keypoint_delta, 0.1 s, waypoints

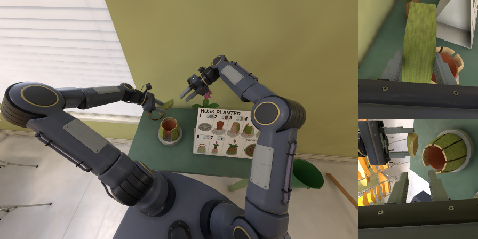R 29 434 474, -69 71 -13, 69 70 16, 32. L -93 526 485, 76 64 13, 17 0 -99, 48. Base. Camera 736, 0 80 61, 100 0 0

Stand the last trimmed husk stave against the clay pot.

R482514522492487502487491498 L500500500498500510502500490 B500501500
